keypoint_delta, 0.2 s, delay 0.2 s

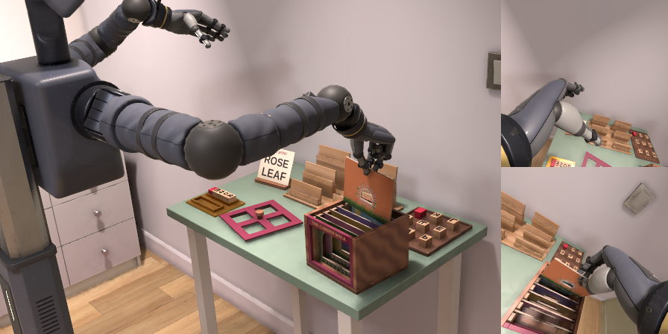R 215 524 1235, 3 99 13, 82 -10 57, 0, tips 15 40 124, 24 53 125, 6 53 125, -10 42 56, -22 42 51. L -116 286 1643, 75 62 -23, -38 10 -92, 96, tips 15 12 123, 21 -106 124, 4 -106 125, -13 -107 122, -28 -104 102. Base. Camera 765, -3 38 93, 100 8 0

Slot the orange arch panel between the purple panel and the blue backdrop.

R483565516519501488519499489t501512495i499493497m500493497r500500500l501499501 L500500500 B500500500
